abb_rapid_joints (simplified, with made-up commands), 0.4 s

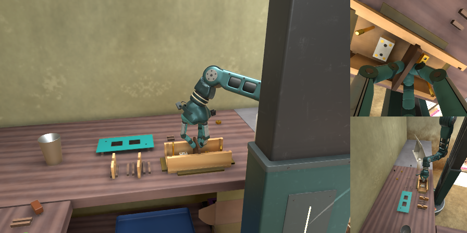R joints -50 -21 121 22 -72 137, 196 182 75, 2 -8 -100, 0 -100 8, 4, tips 0 -17 152, 6 3 153, -7 4 152. Torso joints 837. Base. Camera -621 358 534, 91 -11 -39, -13 -99 -3
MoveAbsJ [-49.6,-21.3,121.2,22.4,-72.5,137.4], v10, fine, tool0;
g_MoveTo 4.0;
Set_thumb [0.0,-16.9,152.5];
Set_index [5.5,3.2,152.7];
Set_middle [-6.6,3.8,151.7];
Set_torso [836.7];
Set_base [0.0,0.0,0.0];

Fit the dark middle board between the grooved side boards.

MoveAbsJ [-49.6,-21.4,116.5,23.0,-68.1,135.4], v60, fine, tool0;
g_MoveTo 0.1;
Set_thumb [0.0,-8.1,148.8];
Set_index [-6.3,-3.6,145.0];
Set_middle [3.4,-1.6,145.6];
Set_base [0.1,0.0,0.0];
